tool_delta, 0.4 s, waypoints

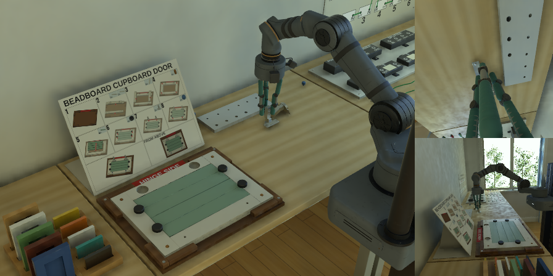R 206 1065 1671, -1 100 0, -93 -1 37, 29. Base. Camera 1906, 0 58 82, 100 0 0

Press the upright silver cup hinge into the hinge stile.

R500501501500500500481 B500499500
